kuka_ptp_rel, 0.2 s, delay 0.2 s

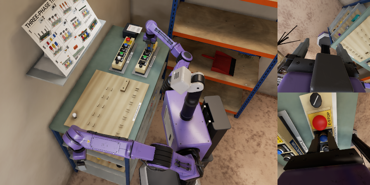R joints 108 127 93 80 -55 -132 -64, 118 -760 88, 0 0 -100, -90 44 0, 28. L joints 148 5 24 61 20 -111 54, 564 161 320, 0 0 -100, 0 -100 0, 94. Torso joints 726. Base. Camera 389 601 1397, -9 -58 -81, -99 11 3

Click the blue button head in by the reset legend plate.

R: PTP_REL {A1 -0.07, A2 -0.02, A3 0.02, A4 -0.09, A5 0.19, A6 -0.07, A7 0.07}
R: GRIP(45.9)
L: PTP_REL {A1 0.05, A2 0.05, A3 -0.01, A4 0.11, A5 -0.05, A6 0.08, A7 -0.04}
